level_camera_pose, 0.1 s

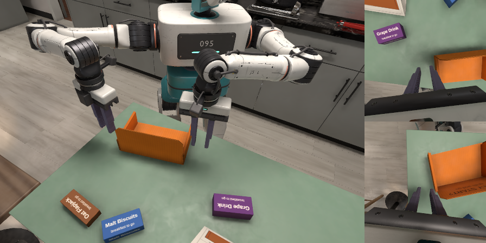R -234 515 481, 1 100 1, 82 0 -58, 30. L 68 512 417, 0 100 -4, -98 1 22, 30. Base. Camera 608, 2 71 70, 100 -2 0
R442629370501600501582500442030 L517628354500600496402501522030 B500500500

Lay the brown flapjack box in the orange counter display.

R437628355500600500553500415070 L523626342499600493402501518070
